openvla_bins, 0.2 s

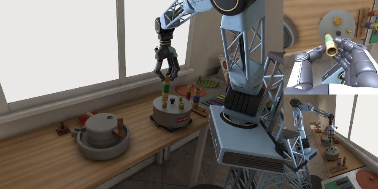R 142 -102 1018, 10 89 45, 90 -27 34, 30, tips 0 -25 175, 30 16 177, 0 28 179, -30 17 177. Camera 657, 2 -91 -42

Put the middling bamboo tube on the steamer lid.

127 130 129 128 128 128 26 128 128 128 128 128 128 128 128 128 128 128 128
